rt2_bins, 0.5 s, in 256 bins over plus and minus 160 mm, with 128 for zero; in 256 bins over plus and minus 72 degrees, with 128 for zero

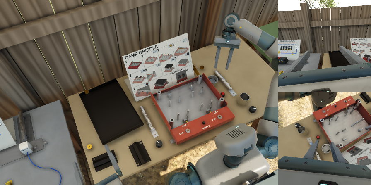R 537 -263 188, -39 25 -89, 58 81 -2, 50. L 254 555 323, 99 8 -7, 9 -99 11, 128. Base. Camera -149 462 1239, 55 -18 -82, -37 -93 -5

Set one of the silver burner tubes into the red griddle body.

0 126 87 86 111 95 181 164 128 128 128 128 128 128 0 128 128 128
